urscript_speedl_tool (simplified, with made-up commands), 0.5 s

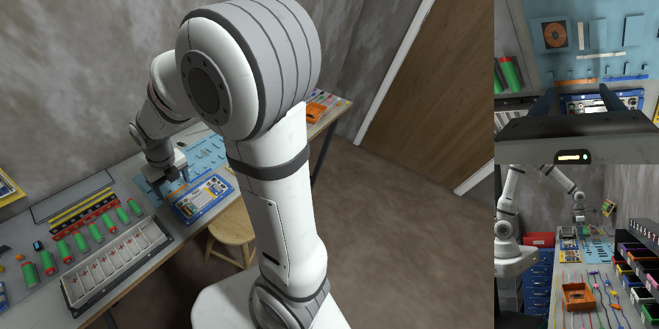R -226 520 389, -2 100 3, 70 0 71, 81. Camera 557, 0 73 68, 100 0 0

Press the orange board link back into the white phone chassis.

speedl(in_tool([0.006, 0.003, 0.042, 0.01, -0.05, 0.00]), a=5)
rq_move(66)
